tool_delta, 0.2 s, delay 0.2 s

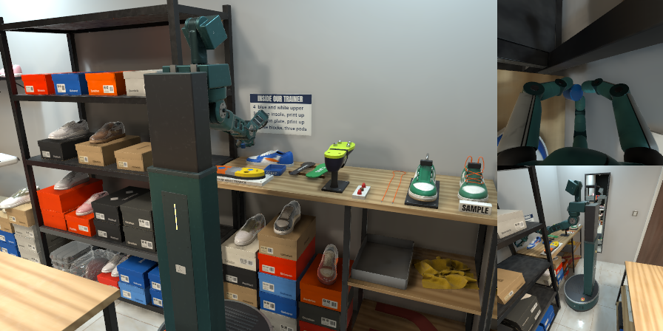R -50 471 2155, -24 61 75, 74 -39 55, 21, tips 0 -22 152, 10 6 148, -20 12 152. Base. Camera 559, -1 27 96, 100 3 0

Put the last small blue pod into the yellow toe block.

R524513479500500500485t500508497i500500499m510494496
